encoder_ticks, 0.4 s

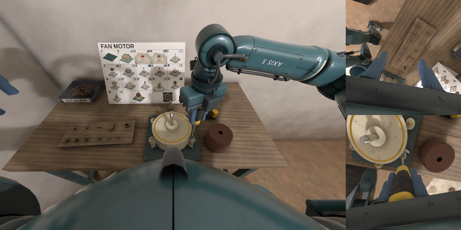R joints 90 31 -79 120 -84 100 -115, 347 -76 188, -1 -1 -100, 41 -91 0, 29. L joints 137 85 -105 118 -71 115 -33, 311 390 299, 1 0 -100, 94 34 1, 62. Torso joints 385. Base. Head 0 50. Camera 106 0 488, 64 0 -77, 0 -100 0
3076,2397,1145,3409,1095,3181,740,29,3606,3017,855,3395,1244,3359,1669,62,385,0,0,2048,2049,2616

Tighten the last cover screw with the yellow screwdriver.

3087,2396,1128,3409,1096,3168,1352,0,3606,3016,855,3393,1244,3359,1668,62,384,0,0,2048,2049,2616
